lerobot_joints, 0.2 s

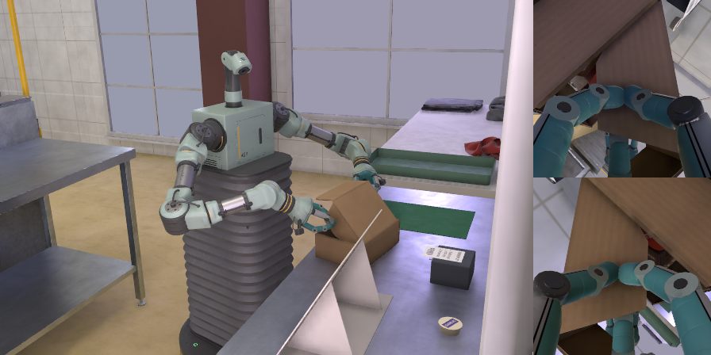R joints 47 53 -52 117 -126 49 51, 542 -130 135, 53 68 -50, -84 35 -41, 8, tips 0 -11 146, 7 1 145, -14 10 148. L joints 44 51 -48 121 -135 54 56, 536 123 136, 56 -65 -51, 82 39 41, 5, tips 0 8 147, 6 -2 145, -13 -12 149. Torso joints 334. Base. Camera 1458 -1512 846, -61 72 -32, 77 64 -3
{"right_j1.pos": 46.9, "right_j2.pos": 52.8, "right_j3.pos": -51.7, "right_j4.pos": 117.1, "right_j5.pos": -126.4, "right_j6.pos": 49.4, "right_j7.pos": 50.9, "right_grip.pos": 5, "right_thumb_x.pos": 0.0, "right_thumb_y.pos": -11.5, "right_thumb_z.pos": 146.1, "right_index_x.pos": 6.6, "right_index_y.pos": 1.1, "right_index_z.pos": 144.9, "right_middle_x.pos": -13.9, "right_middle_y.pos": 10.1, "right_middle_z.pos": 148.3, "left_j1.pos": 43.9, "left_j2.pos": 50.9, "left_j3.pos": -48.2, "left_j4.pos": 120.6, "left_j5.pos": -135.2, "left_j6.pos": 54.2, "left_j7.pos": 56.4, "left_grip.pos": 4, "left_thumb_x.pos": 0.0, "left_thumb_y.pos": 8.4, "left_thumb_z.pos": 147.0, "left_index_x.pos": 6.0, "left_index_y.pos": -1.9, "left_index_z.pos": 145.2, "left_middle_x.pos": -13.1, "left_middle_y.pos": -11.7, "left_middle_z.pos": 148.9, "t1.pos": 334.1, "forward.pos": 0.0, "left.pos": 0.0, "turn_left.pos": 0.0}

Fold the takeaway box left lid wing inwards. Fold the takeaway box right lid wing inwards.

{"right_j1.pos": 46.1, "right_j2.pos": 53.2, "right_j3.pos": -51.7, "right_j4.pos": 117.1, "right_j5.pos": -125.4, "right_j6.pos": 48.6, "right_j7.pos": 49.9, "right_grip.pos": 22, "right_thumb_x.pos": 0.0, "right_thumb_y.pos": -25.2, "right_thumb_z.pos": 147.1, "right_index_x.pos": 21.9, "right_index_y.pos": 12.3, "right_index_z.pos": 146.9, "right_middle_x.pos": -21.5, "right_middle_y.pos": 12.5, "right_middle_z.pos": 146.7, "left_j1.pos": 44.1, "left_j2.pos": 50.7, "left_j3.pos": -48.6, "left_j4.pos": 120.1, "left_j5.pos": -134.2, "left_j6.pos": 54.0, "left_j7.pos": 55.6, "left_grip.pos": 0, "left_thumb_x.pos": 0.0, "left_thumb_y.pos": 4.0, "left_thumb_z.pos": 145.0, "left_index_x.pos": 4.0, "left_index_y.pos": -1.8, "left_index_z.pos": 144.2, "left_middle_x.pos": -4.6, "left_middle_y.pos": -2.6, "left_middle_z.pos": 143.9, "t1.pos": 334.1, "forward.pos": 0.0, "left.pos": 0.0, "turn_left.pos": 0.0}
